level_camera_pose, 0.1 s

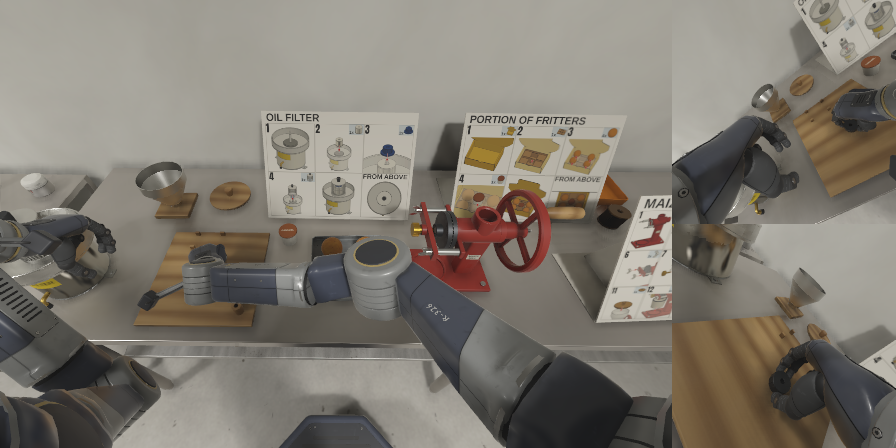R -307 627 358, -7 99 13, -48 -15 86, 26, tips 15 26 124, 24 68 125, 5 67 125, -9 40 59, -21 40 53. L -446 455 294, 0 100 0, 0 0 -100, 38, tips 15 -20 124, 23 -73 126, 7 -74 125, -10 -40 66, -22 -39 60. Base. Head 0 50. Camera 1477, 0 77 64, 100 0 0
R423657339493599513452485586026t500500500i500500500m500500500r500500500l500500500 L389614324500600500500500400038t500500500i500500500m500500500r500500500l500500500 B500500500 E500500

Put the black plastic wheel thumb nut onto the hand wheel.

R423651339493599513452485586011t502522493i498487496m500490496r500501498l500501499 Lr500500499
